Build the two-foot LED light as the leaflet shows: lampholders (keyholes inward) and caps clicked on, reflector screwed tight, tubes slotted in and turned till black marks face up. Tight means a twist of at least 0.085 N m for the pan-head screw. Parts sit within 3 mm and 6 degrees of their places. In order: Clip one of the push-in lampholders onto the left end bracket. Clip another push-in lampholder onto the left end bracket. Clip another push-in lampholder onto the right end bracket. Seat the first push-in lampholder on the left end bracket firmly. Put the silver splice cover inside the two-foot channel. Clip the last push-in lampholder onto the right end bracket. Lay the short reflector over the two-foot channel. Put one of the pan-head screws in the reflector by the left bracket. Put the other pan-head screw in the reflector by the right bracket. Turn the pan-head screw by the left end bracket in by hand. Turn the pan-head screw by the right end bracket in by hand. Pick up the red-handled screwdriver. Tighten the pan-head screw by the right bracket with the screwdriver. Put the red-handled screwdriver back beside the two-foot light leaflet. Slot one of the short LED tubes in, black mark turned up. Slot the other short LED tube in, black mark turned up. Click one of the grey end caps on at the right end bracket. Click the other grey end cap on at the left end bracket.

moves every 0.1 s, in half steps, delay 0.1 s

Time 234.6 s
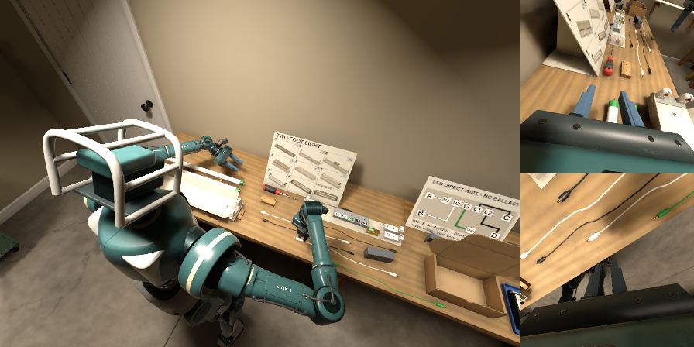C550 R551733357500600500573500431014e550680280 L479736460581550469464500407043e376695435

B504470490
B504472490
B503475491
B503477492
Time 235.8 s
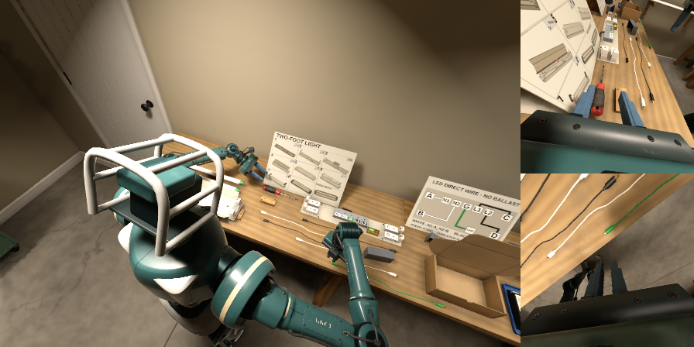C550 R574733339500600500569500427014e567680264 L508736446579550464459500409043e402695427

hold
hold
hold
L508526502502500504500
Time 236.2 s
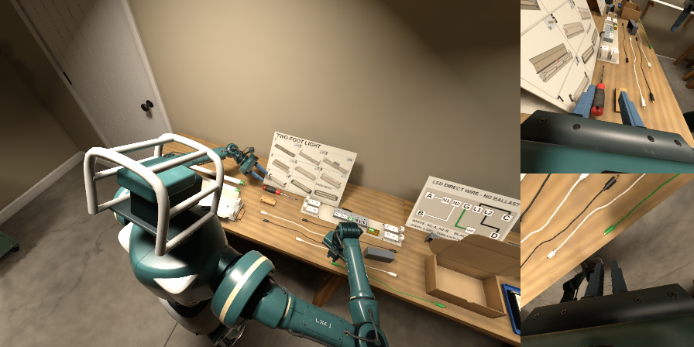C550 R574733339500600500569500427014e567680264 L508736446579550464459500409043e402695427

L514552505504500506500
L516558503504500506500
L512548503502500506500
L508530502
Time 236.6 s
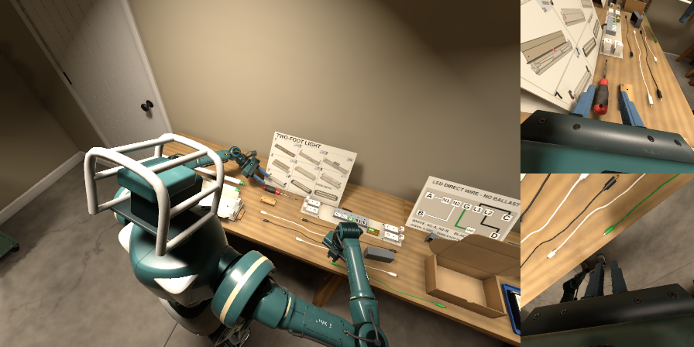C550 R574733339500600500569500427014e567680264 L510745447577554465459500409043e408698425

hold
hold
hold
hold
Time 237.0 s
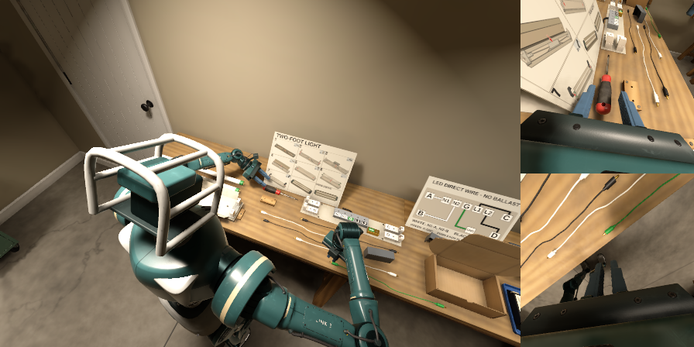C550 R574733339500600500569500427014e567680264 L511748447576554465459500409043e409699425

hold
L512522493500496500500
L527542487500494500500
L529550485500494500500
L520544491
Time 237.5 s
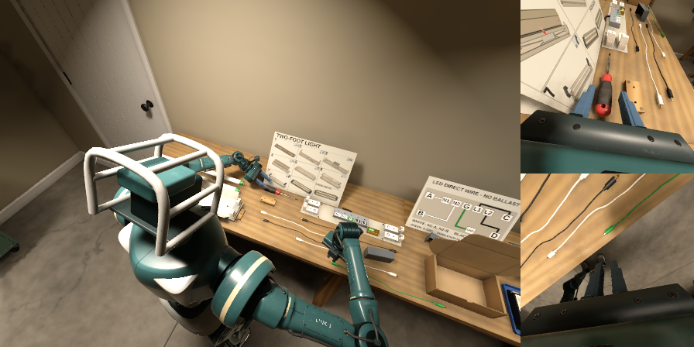C550 R574733339500600500569500427014e567680264 L514753445577554467461500408043e413702423

L512538495
L508530496
L506518498
hold
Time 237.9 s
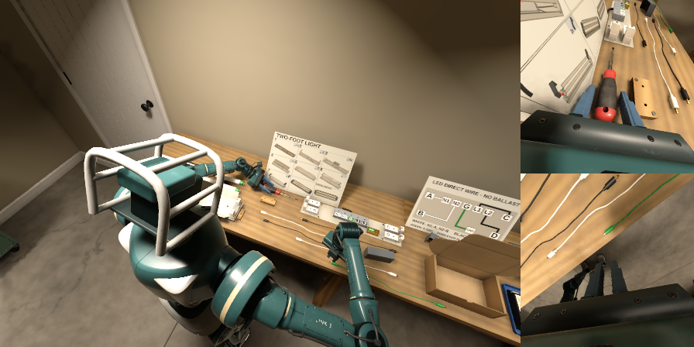C550 R574733339500600500569500427014e567680264 L517761444577554468462500408043e418705420

hold
L500498500502498500460
L500498500502498500460
L498500500500500500460
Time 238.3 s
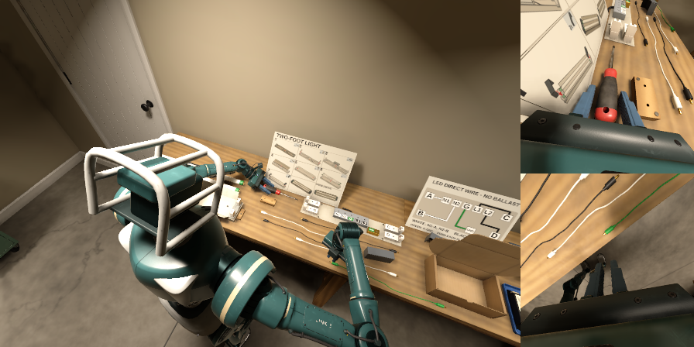C550 R574733339500600500569500427014e567680264 L517761444578555469462500407039e417705420

L500502502500500500466
hold
hold
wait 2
L500480500
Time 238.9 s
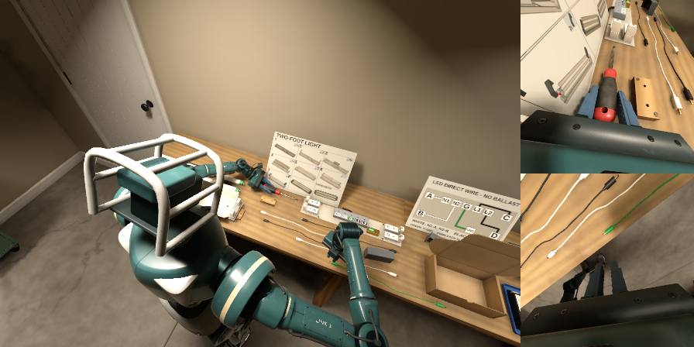C550 R574733339500600500569500427014e567680264 L517761444578555469462500407033e417705420

L500456500
L500428500
L498416498
L500410500
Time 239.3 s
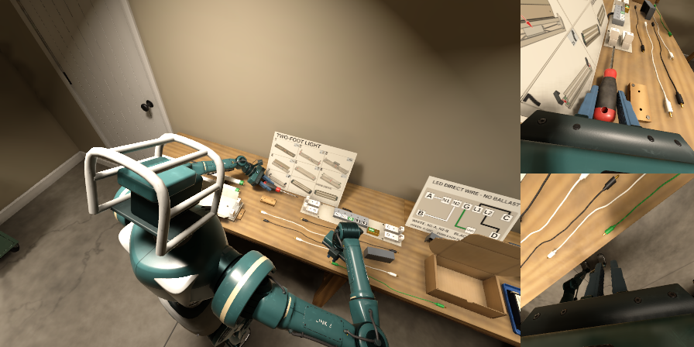C550 R574733339500600500569500427014e567680264 L517751444578555469463501407033e412699425

L500420500
L500440498
L500460498
L500478500
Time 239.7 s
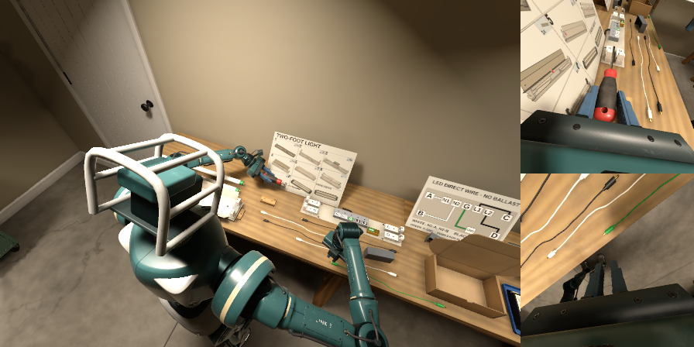C550 R574733339500600500569500427014e567680264 L517735444578555469463501407033e408693428

hold
hold
hold
B500500503
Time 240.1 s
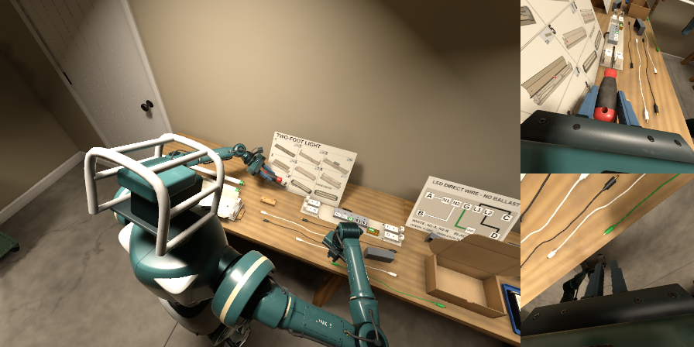C550 R574733339500600500569500427014e567680264 L517734444578554469463501407033e408693428

B500500513
B500500528
B500500543
B500500555
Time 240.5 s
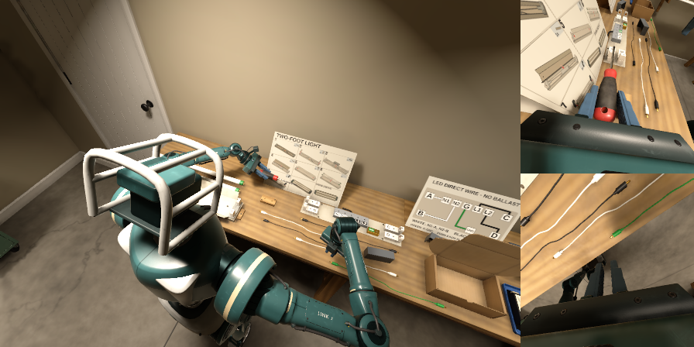C550 R571733348500600500574500432014e571680273 L507734449580555475470501405033e400693425

B500500565
B500500570
B500500574
B500500572
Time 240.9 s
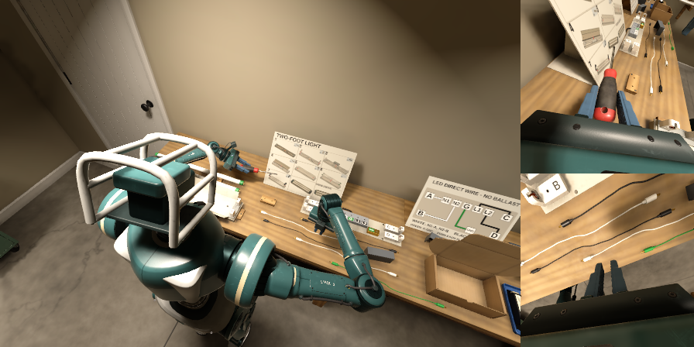C550 R561733374500600500586500449014e576680300 L478734459583554492490501401033e378693414

B499500571
B499500563
B500500554
B500500541
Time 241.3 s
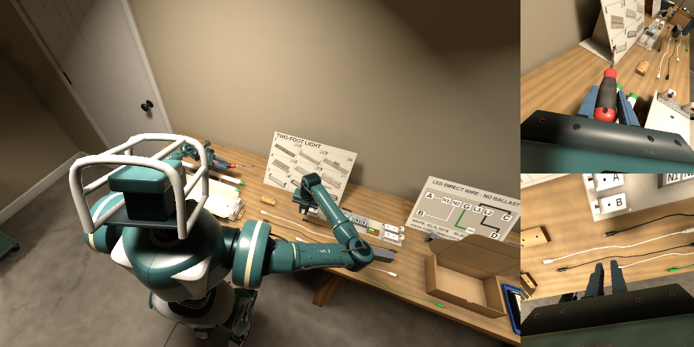C550 R547733395500600500594500466014e576680325 L450734463584554508509501400033e360693400

B500500529
B500500513
hold
hold
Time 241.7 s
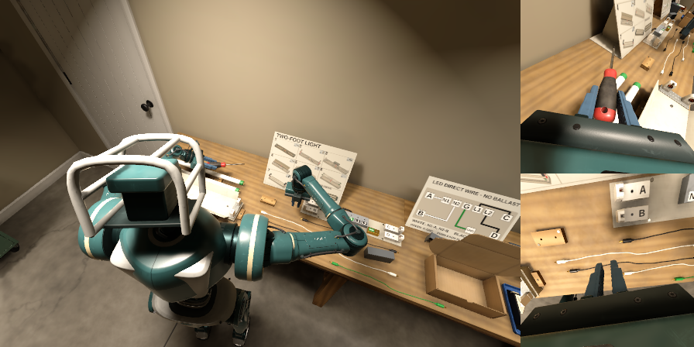C550 R543733400500600500596500471014e575680332 L442734463583554512514501401033e355693395

L478482501498498510500 B500500501
L452462500495498520500
L430442501493496528500
L422436499491496534500
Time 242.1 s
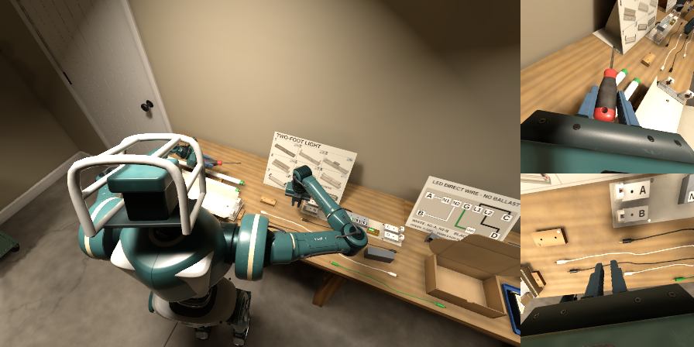C550 R543733400500600500596500471014e575680332 L433727463575565512516499401033e349684396

L412432500490496538500
L408438500490496538500
L408448500488496538500
L410456498488496538500
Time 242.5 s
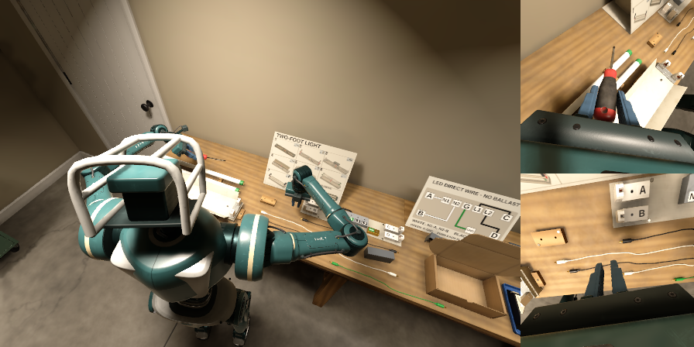C550 R543733400500600500596500471014e575680332 L414714463555583509520497402033e344670396

L410464500490496540500
L410474500490496538500
L410484500490496538500
L408490500490496538500
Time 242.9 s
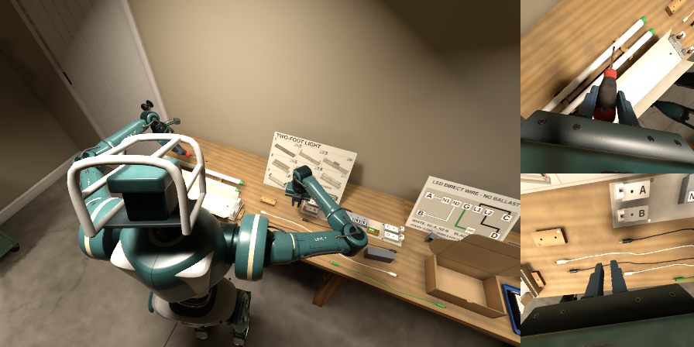C550 R543733400500600500596500471014e575680332 L395708463530595504525496403033e343662396

L408492500490496540500
L410492498488496540500
L412492498488496538500
L410490500490494538500
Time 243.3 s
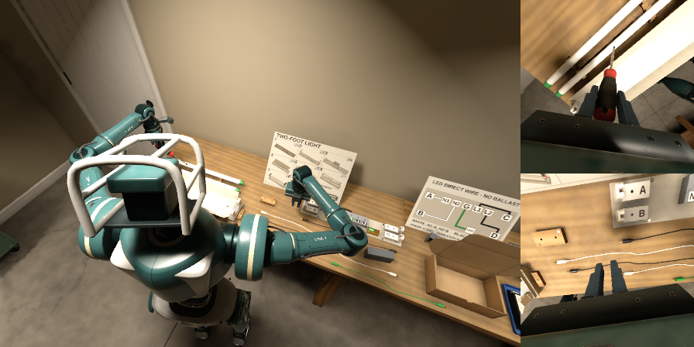C550 R543733400500600500596500471014e575680332 L376706463502600496529496404033e345657396

L408490500490494538500
L410488498490496538500
L410490498490496540500
L412492500490496538500
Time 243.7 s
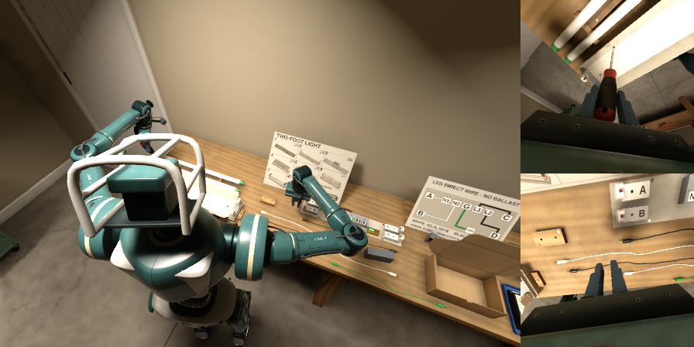C550 R543733400500600500596500471014e575680332 L356703462475596489534498406033e347654397

L418508498491496534500
L426526499493496530500
L452540500495498520500
L480542501
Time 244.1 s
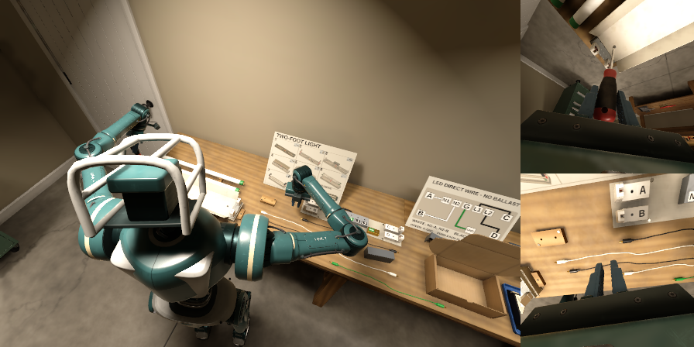C550 R543733400500600500596500471014e575680332 L341708462456588482537500407033e349656399

L496526500
hold
L502500500
hold
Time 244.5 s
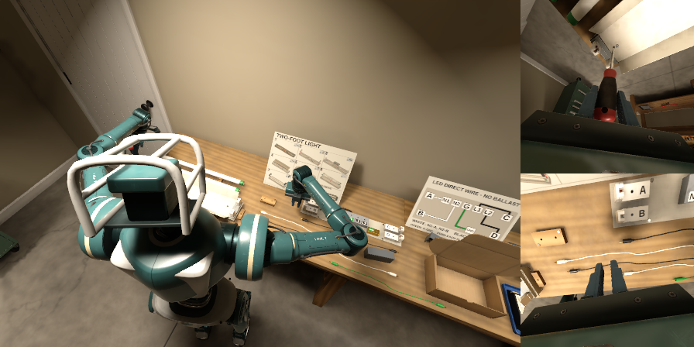C550 R543733400500600500596500471014e575680332 L341711462456588482537500407033e348658399

hold
hold
L500500498e498490496
L500502494e494494496
L500502490e490496494
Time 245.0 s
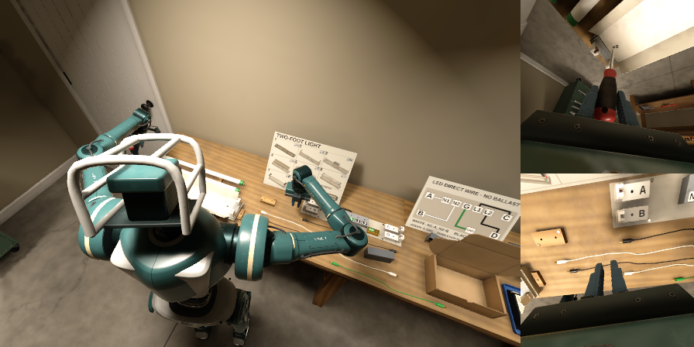C550 R543733400500600500596500471014e575680332 L341711462456588483537500407033e348657398

L500504490500500500500
L500502490
L500502490502500500500
L498504492
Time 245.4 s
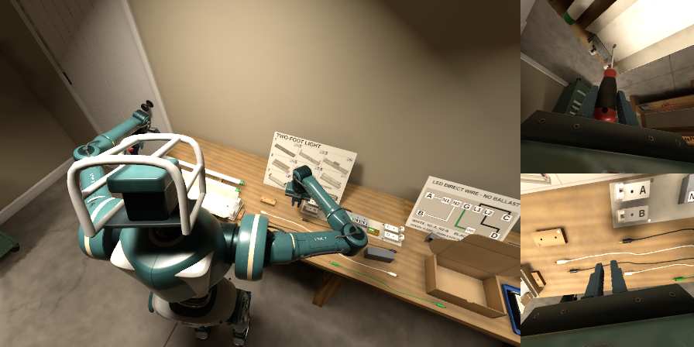C550 R543733400500600500596500471014e575680332 L341712459456588483537501407033e345656397

L498506496
L498508498
L496508498
L496508498
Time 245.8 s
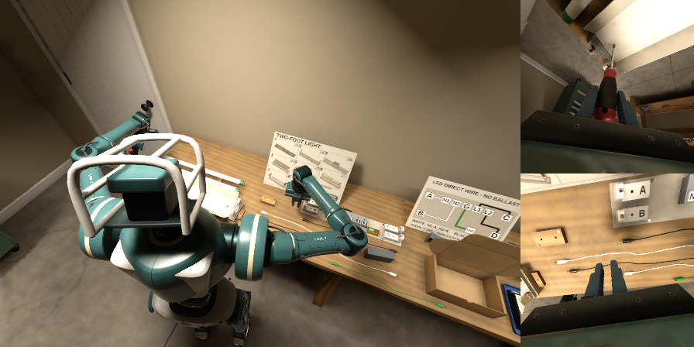C550 R543733400500600500596500471014e575680332 L340714459456588484537501407033e344657396

L496508498
L496508498
L496508498
L496510498
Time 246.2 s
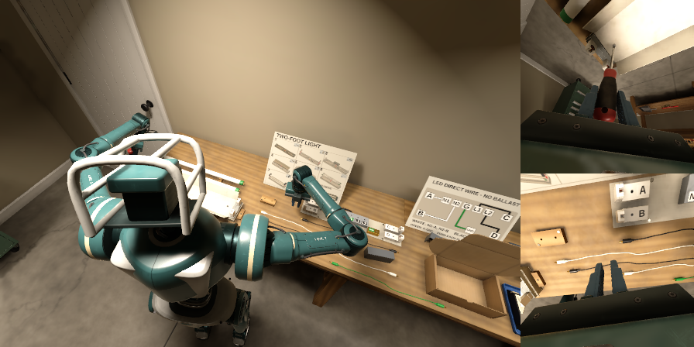C550 R543733400500600500596500471014e575680332 L340715458456588484537501407033e344658396

L500498500
hold
hold
L502500500
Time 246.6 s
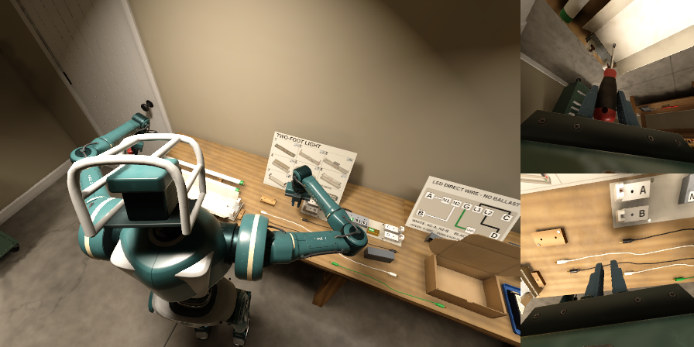C550 R543733400500600500596500471014e575680332 L340715458456588484537501407033e344657396

hold
hold
L500500500500506500500
L500504500500520498500
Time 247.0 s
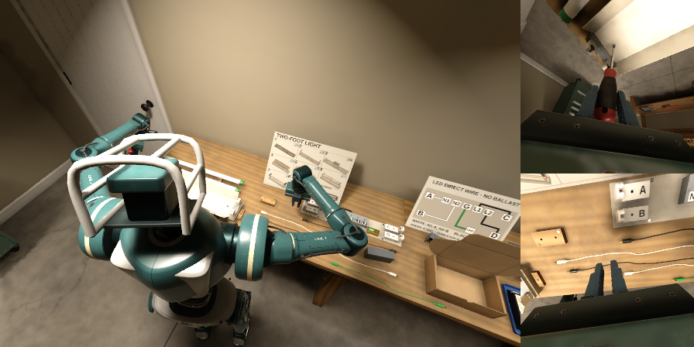C550 R543733400500600500596500471014e575680332 L340715458455588484535501406033e344657396

L500508502500532498500
L500510502500538498500
L500510502500538498500
L500510502498538498500
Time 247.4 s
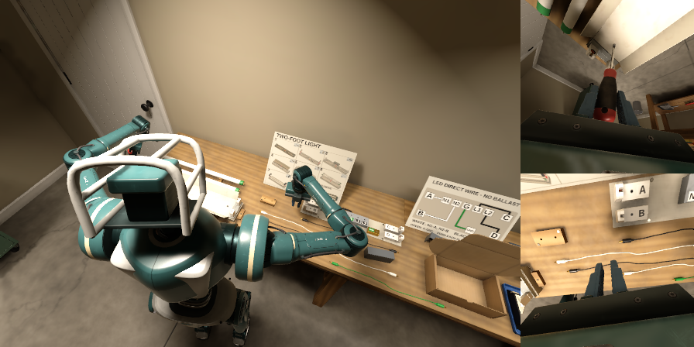C550 R543733400500600500596500471014e575680332 L340715459453588496511501401033e339657392

L500510502498540498500
L498508500498538498500
L498508500498538498500
L498510500498538498500
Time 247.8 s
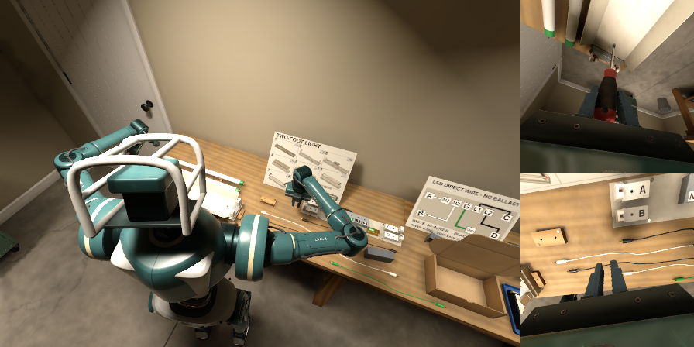C550 R543733400500600500596500471014e575680332 L340715459454588510482501402033e333656387

L500508500498538498500
L500508500498538498500
L500508500498538500500
L500510502498538500500
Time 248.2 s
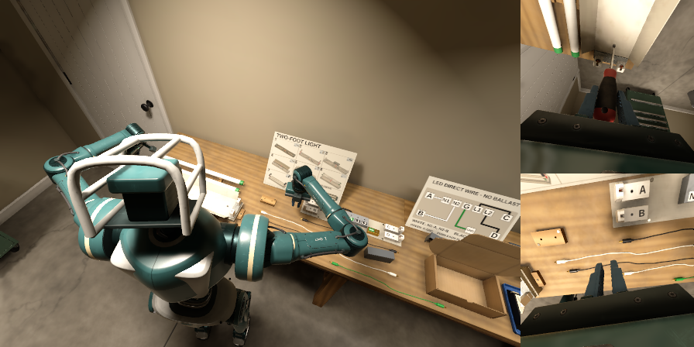C550 R543733400500600500596500471014e575680332 L340715459458588522456502410033e329657382

L500510502498540498500
L500510500498540498500
L498502502500496500500
hold
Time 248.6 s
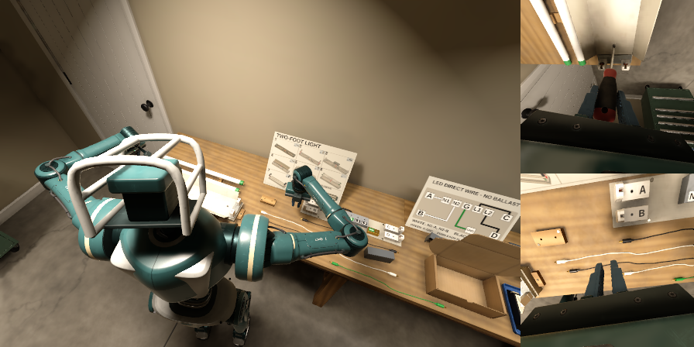C550 R543733400500600500596500471014e575680332 L340715460462588529442502418033e326657379

L500502502
hold
hold
L504480498500502500500
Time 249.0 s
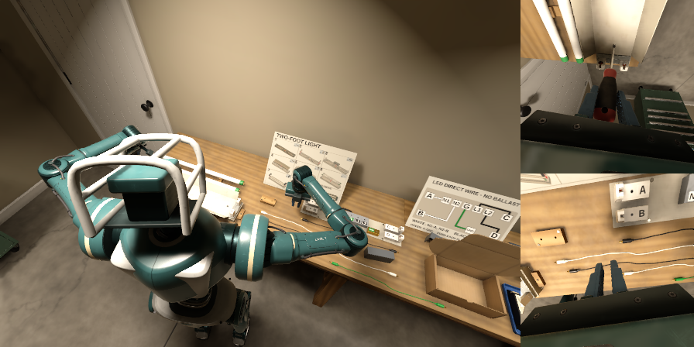C550 R543733400500600500596500471014e575680332 L340715460461588527446502416033e327657380

L516464495
L551466482500504500500
L584484468500506500500
L602494462500508500500
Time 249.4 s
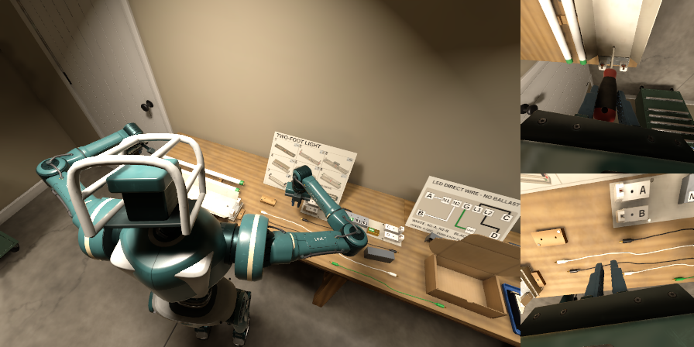C550 R543733400500600500596500471014e575680332 L350710456461588528443502418033e327655381

L604496461498510500500
L604496461498510500500e531486531
L604496461500508500500
L604496461500508500500
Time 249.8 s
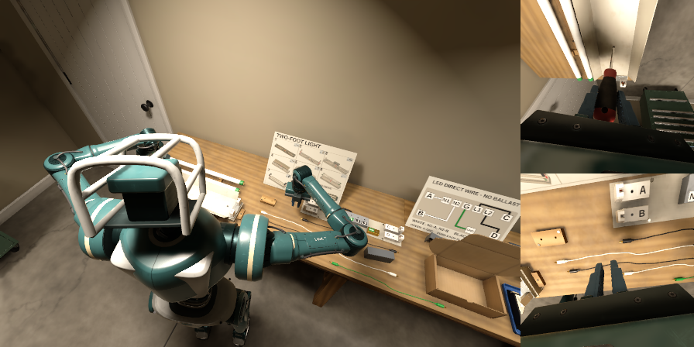C550 R543733400500600500596500471014e575680332 L372709448463588531438501421033e333653387

L604498461498510500500
L604498461498510500500
L602498462500508500500
L602498460500508500500
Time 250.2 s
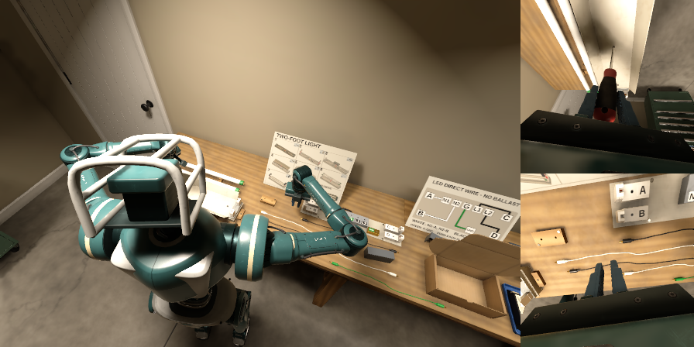C550 R543733400500600500596500471014e575680332 L394708439465588532433501426033e344652395

L604496461500510500500
L604496461500510500500
L604496463500508498500e587488536
L602498462498508498500e591470528
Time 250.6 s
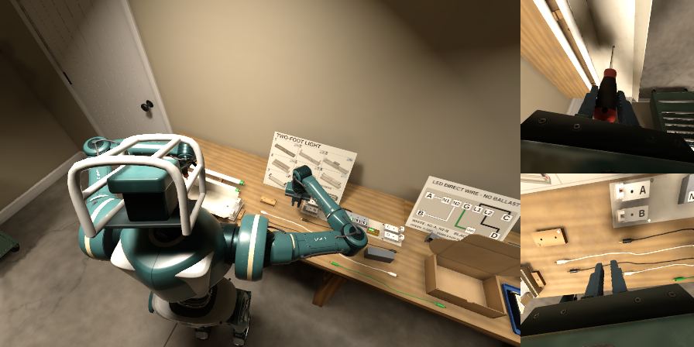C550 R543733400500600500596500471014e575680332 L417708431468588535428501430033e361650404

L602498462500510500500e595468522
L604496461500510500500e599478516
L604496461500508500500e600474508
L604496461500508500500e606474501
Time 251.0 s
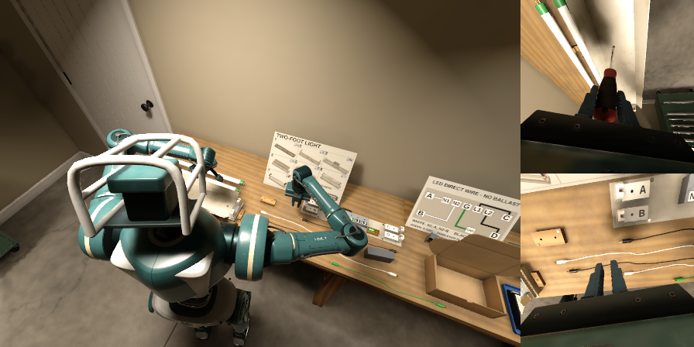C550 R543733400500600500596500471014e575680332 L439707423470588536424501435033e382644407

L602498462500510500500
L600500462498510498500
L590504466498508498500
L561518477
